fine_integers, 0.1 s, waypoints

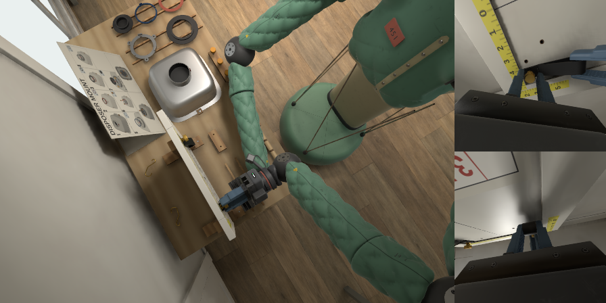R 784 118 298, 71 0 70, 0 100 0, 25. L 786 119 386, 100 0 0, 0 51 -86, 26. Base. Camera 769 112 1261, -7 -14 -99, -86 51 -1
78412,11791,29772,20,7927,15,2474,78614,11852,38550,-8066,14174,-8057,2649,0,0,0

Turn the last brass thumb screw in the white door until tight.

78381,11722,29798,3,8038,22,22,78566,11748,38524,-10970,12769,-10977,2727,0,2,7
